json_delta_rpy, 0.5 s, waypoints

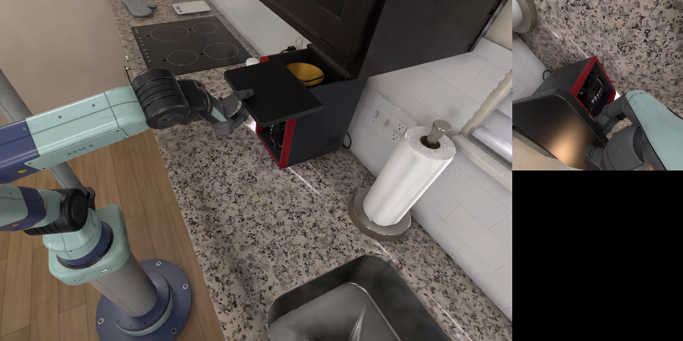R 105 515 341, -43 90 5, -5 3 -100, 10, tips 14 33 124, 21 58 125, 6 58 125, -10 43 56, -22 42 51. Camera 589 285 719, -57 31 -76, 43 90 5

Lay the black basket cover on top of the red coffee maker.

{"arm": {"position": {"x": -79.8, "y": 63.5, "z": 3.0}, "rotation": {"roll": 0.2, "pitch": 0.0, "yaw": 0.0}, "grip": 0.00, "thumb": {"thumb_x": 2.4, "thumb_y": 30.9, "thumb_z": -14.6}, "index": {"index_x": -1.6, "index_y": -18.3, "index_z": -7.9}, "middle": {"middle_x": -1.0, "middle_y": -14.6, "middle_z": -7.7}, "ring": {"ring_x": -0.1, "ring_y": 0.2, "ring_z": -0.2}, "little": {"little_x": 0.3, "little_y": 0.0, "little_z": -0.1}}}
